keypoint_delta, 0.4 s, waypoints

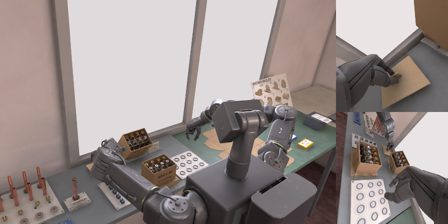R 177 771 1211, -1 100 0, -99 -1 13, 9, tips 13 24 105, 13 55 105, 5 37 62, -8 33 55, -18 32 50. L -259 918 1155, -7 99 7, 68 10 -73, 0, tips 13 -31 105, 14 -47 106, 6 -36 63, -8 -34 56, -18 -33 50. Base. Camera 952, 4 46 88, 100 -8 0

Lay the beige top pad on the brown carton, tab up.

R500500500495500501504500500t500500499i500500500m500500500r500500500l501500499 L501483500502501497496500503t501492497i501509497m500500495r500500497l501500497 B500500500
